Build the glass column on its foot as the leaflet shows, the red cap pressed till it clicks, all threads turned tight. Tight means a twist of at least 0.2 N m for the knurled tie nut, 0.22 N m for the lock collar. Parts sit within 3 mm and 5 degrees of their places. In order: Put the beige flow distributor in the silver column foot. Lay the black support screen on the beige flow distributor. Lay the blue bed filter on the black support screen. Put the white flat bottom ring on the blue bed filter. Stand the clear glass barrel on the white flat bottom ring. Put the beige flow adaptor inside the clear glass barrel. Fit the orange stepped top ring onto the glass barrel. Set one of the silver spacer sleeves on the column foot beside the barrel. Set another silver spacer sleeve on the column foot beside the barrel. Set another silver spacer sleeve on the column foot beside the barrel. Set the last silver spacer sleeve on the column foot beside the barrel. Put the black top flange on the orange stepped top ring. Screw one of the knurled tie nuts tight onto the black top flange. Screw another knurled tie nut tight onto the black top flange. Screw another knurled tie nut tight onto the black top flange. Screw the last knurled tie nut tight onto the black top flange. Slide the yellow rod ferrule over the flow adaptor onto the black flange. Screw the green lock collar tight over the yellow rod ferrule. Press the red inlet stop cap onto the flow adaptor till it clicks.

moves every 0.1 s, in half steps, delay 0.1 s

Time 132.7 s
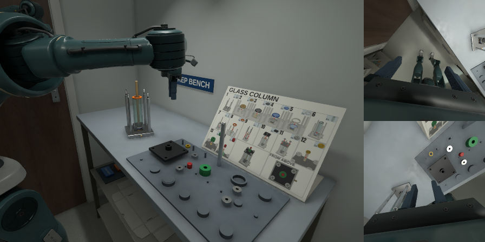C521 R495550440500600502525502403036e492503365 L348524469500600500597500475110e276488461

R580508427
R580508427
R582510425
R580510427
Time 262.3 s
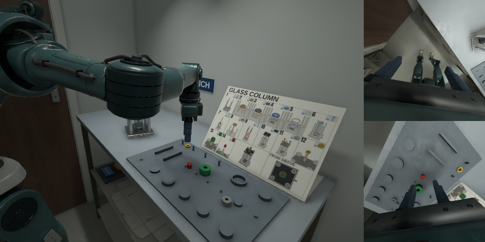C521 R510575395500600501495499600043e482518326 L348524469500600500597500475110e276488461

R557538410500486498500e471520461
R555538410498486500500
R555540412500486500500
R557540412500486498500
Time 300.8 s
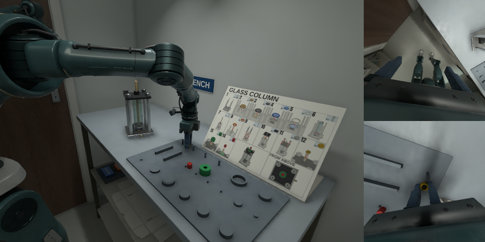C521 R511602434501600501534499594020e492512369 L348524469500600500597500475110e276489461

R484434511500494500500
R465422523500486500500
R445422536500476502500
R433422544500472500500
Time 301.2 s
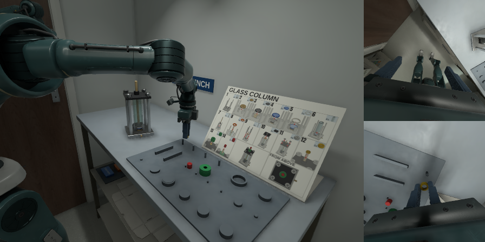C521 R508589437501600501529499596020e492509366 L348524469500600500597500475110e276489461

R431424546500472500500e497472526
R431424546500472500500
R431424544500470502500
R431424544500470500500
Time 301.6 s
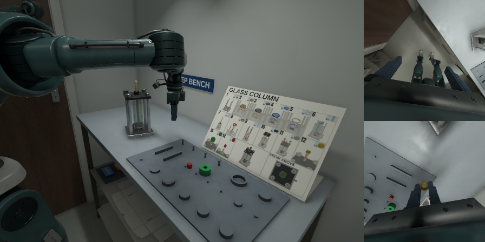C521 R493572446501600501509499600020e492504371 L348524469500600500597500475110e276488461

R431424544498472500500
R429424546498472500500
R429426546500472500500
R429428546500470500500
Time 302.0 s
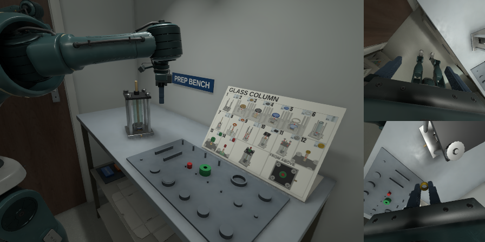C521 R478556455501600501487499599020e490498380 L348524469500600500597500475110e276488461

R429430546500472502500e474462555
R428430548500472502500e468458559
R426436548500472500500
R427456546500474500500
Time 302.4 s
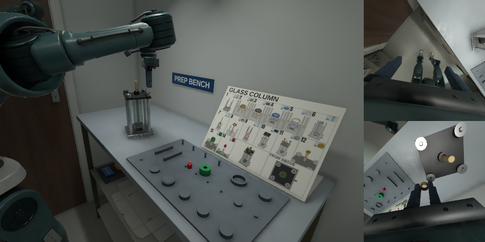C521 R463541465500600501467499594020e484490392 L348524469500600500597500475110e276488461

R437478542500478500500
R455496532500486500500
R473506519502492500500
R488508508
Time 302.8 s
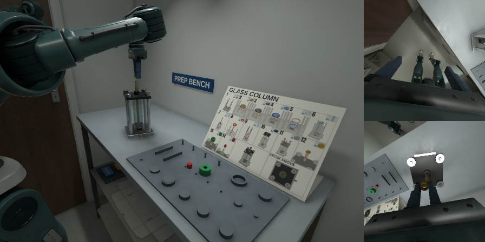C521 R450535474500600500452500588020e477486403 L348524469500600500597500475110e276488461

R496504502
hold
hold
R500502498
R500506498
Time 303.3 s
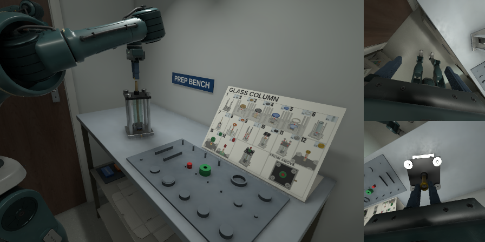C521 R448536475500600501451499587020e477487404 L348524469500600500597500475110e276488461

R500510500
R500510500
R500510500
R500510500
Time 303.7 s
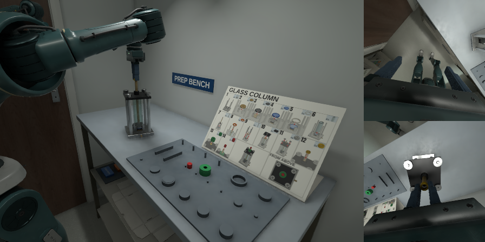C521 R448538475500600501451499587020e477487404 L348524469500600500597500475110e276488461

R500508500
R500508500
R500506500
R500504500
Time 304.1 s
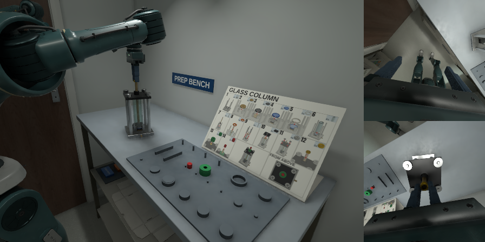C521 R448539475500600501451499587020e477488404 L348524469500600500597500475110e276488461

hold
hold
R500506500
R500516500
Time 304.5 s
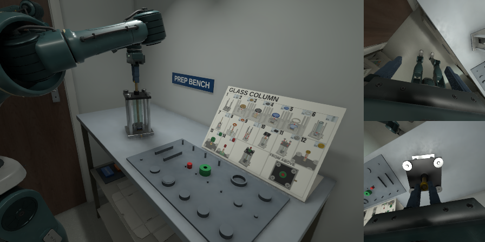C521 R448540475500600501451499587020e477488404 L348524469500600500597500475110e276488461

R500528500
R500532500
R500530500
R500526500
